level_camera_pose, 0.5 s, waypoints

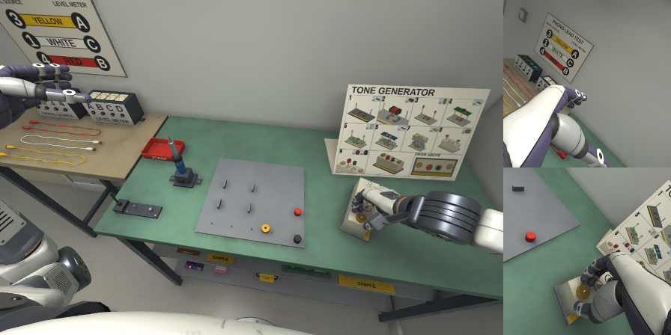R 298 518 265, 1 100 -1, -14 1 99, 34, tips 15 22 125, 24 71 126, 6 71 125, -10 40 66, -21 39 60. L -335 199 372, 67 33 67, 69 6 -72, 96, tips 15 12 123, 21 -106 124, 4 -106 125, -13 -107 122, -28 -104 102. Base. Camera 1446, 0 76 65, 100 0 0
R575629316501600499486501599034t500500500i500500500m500500500r500500500l500500500 L416550343567533567569506428096t500500500i500500500m500500500r500500500l500500500 B500500500

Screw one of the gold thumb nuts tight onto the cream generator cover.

R575629317500600500448500586033t500501500l500500499
